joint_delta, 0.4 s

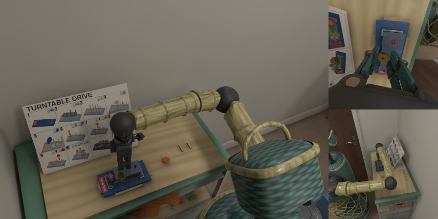R joints 94 9 99 109 -83 -98 -160, 530 207 110, 0 0 -100, -99 16 0, 31. Torso joints 482. Camera -80 359 1059, 63 -32 -71, -37 -92 8

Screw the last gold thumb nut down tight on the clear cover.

R501500500500501500499482
